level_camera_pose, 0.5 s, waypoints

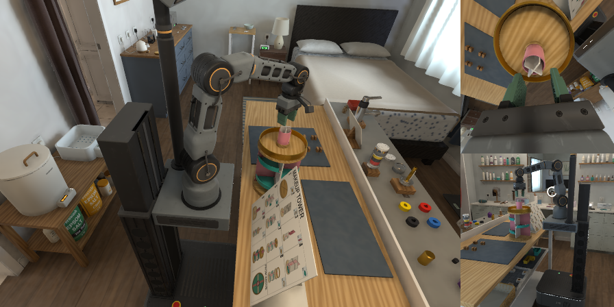R 244 512 846, 1 100 0, -75 1 -66, 45. Base. Camera 900, 2 64 77, 100 -3 0
R561628461501600500425501434045 B500500500

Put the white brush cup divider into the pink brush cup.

R541627449500600500425501434045
